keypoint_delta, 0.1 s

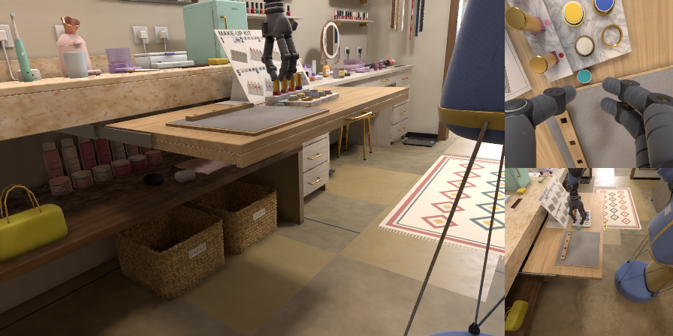R 81 63 1151, 3 100 -2, 54 -4 -84, 33, tips 0 -29 176, 15 27 178, -15 27 178. Base. Camera 987, -2 31 95, 100 7 0

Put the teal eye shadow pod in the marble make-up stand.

R494534500495499493501501509t500501500i500500500m500500500 B500500500
